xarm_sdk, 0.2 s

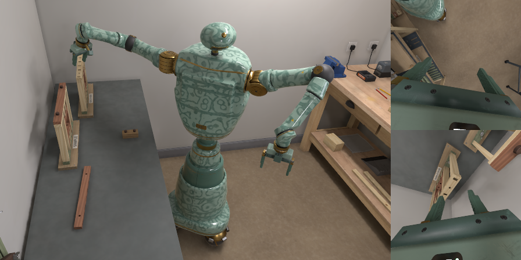R 142 -742 1212, -9 -36 -93, 98 -22 -1, 56. L 310 422 1007, 0 0 -100, 1 100 0, 110. Base. Camera 1488 399 2021, -76 -25 -60, -35 93 7
right.set_servo_cartesian([141.8, -741.6, 1211.6, -179.6, 21.9, 77.6])
right.set_gripper_position(435)
left.set_servo_cartesian([310.0, 422.4, 1007.4, 179.9, 0.0, 179.6])
left.set_gripper_position(850)
base.move(0.0, 0.0, 0.0)

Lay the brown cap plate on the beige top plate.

right.set_servo_cartesian([177.9, -708.9, 1196.5, -179.4, 18.3, 92.7])
left.set_servo_cartesian([310.1, 422.3, 1007.3, 179.9, 0.0, 179.7])
